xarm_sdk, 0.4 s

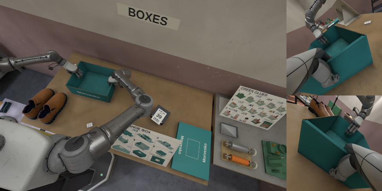R 628 -140 48, 0 0 -100, -3 100 0, 5, tips 16 37 134, 25 58 136, 6 58 134, -11 57 132. L 621 180 77, 0 -5 -100, -1 100 -5, 17, tips 16 -34 133, 25 -67 136, 7 -68 136, -12 -68 131. Base. Camera 97 -447 1062, 46 3 -89, 23 -97 9
right.set_servo_cartesian([627.5, -140.2, 47.6, -179.7, 0.1, -178.2])
right.set_gripper_position(39)
right.move_thumb(16.3, 36.6, 133.8)
right.move_index(25.3, 57.6, 136.0)
right.move_middle(6.3, 57.6, 134.4)
right.move_ring(-11.2, 56.9, 132.1)
left.set_servo_cartesian([620.7, 180.0, 76.7, -176.9, 0.1, -179.3])
left.set_gripper_position(143)
left.move_thumb(15.9, -33.9, 132.8)
left.move_index(24.8, -67.2, 135.7)
left.move_middle(7.0, -67.8, 135.5)
left.move_ring(-11.5, -67.7, 131.0)
base.move(0.0, 0.0, 0.0)

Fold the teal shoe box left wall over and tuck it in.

right.set_servo_cartesian([627.5, -143.0, 45.7, -180.2, 0.0, -178.4])
right.set_gripper_position(0)
right.move_thumb(13.2, 52.3, 128.6)
right.move_index(23.8, 50.3, 133.5)
right.move_middle(6.1, 53.2, 132.3)
right.move_ring(-11.1, 53.3, 130.0)
left.set_servo_cartesian([622.1, 186.1, 78.4, -175.3, 0.3, -179.3])
left.set_gripper_position(3)
left.move_thumb(13.2, -60.1, 122.6)
left.move_index(21.2, -40.9, 124.5)
left.move_middle(5.9, -52.6, 128.5)
left.move_ring(-10.6, -62.6, 128.9)
base.move(0.0, 0.1, 0.0)
